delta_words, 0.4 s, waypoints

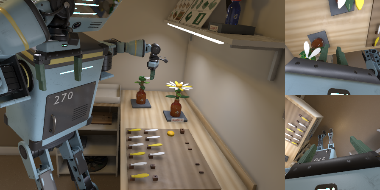R -221 213 613, 0 100 0, -56 0 -83, 110. L 105 460 1537, 0 100 1, -31 1 -95, 26. Base. Camera 733, 3 36 93, 100 -7 0

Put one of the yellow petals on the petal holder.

R right 0 L down 26 near 146 ccw 5 open 8 B500500500
